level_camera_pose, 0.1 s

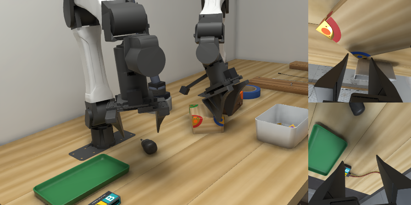R -51 294 662, 6 100 -6, 100 -5 8, 75. L 177 353 864, 34 87 -35, 72 0 69, 51. Camera 407, -2 33 94, 100 7 0
R487573415506600494600495508075 L544588466534587465572500569051

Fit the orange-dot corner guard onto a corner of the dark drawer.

L544585465534587464573499568057
